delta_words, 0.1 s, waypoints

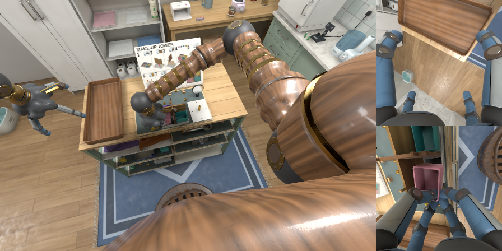R -173 752 444, 3 96 28, -61 24 -76, 3, tips 0 -13 179, 13 1 179, 0 10 178, -12 1 179. L -587 568 399, -19 91 36, 96 26 -15, 195, tips 0 110 179, 110 0 179, 0 -110 179, -110 0 179. Camera 1729, 0 88 48, 100 1 0

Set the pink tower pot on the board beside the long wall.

R right 14 down 33 away 11 tipaway 1 ccw 9 tipright 1 close 3t500510494i484497490m502488493r515495491 L right 0
